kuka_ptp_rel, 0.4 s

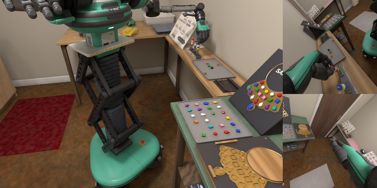R joints 66 111 -33 127 103 -76 25, 342 -377 1263, 0 0 -100, 100 0 0, 30, tips 55 104 74, 27 143 97, 5 153 102, -18 145 97, -40 123 85. L joints -43 48 61 72 98 -88 -92, 156 654 918, 0 -1 -100, -79 61 -1, 3, tips 14 -38 124, 21 -61 126, 4 -50 124, -13 -51 122, -28 -54 109. Torso joints 352. Base. Camera 799 -507 1334, -62 57 -55, 70 72 -4

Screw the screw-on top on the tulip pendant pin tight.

R: GRIP(29.4)
L: PTP_REL {A1 1.61, A2 3.17, A3 -2.52, A4 -4.06, A5 0.77, A6 -3.90, A7 -7.47}
L: GRIP(2.2)
L: SET_thumb({thumb_x -1.5, thumb_y 9.7, thumb_z 2.7})
L: SET_index({index_x 0.5, index_y -10.3, index_z 2.9})
L: SET_middle({middle_x 0.0, middle_y -1.1, middle_z 0.0})
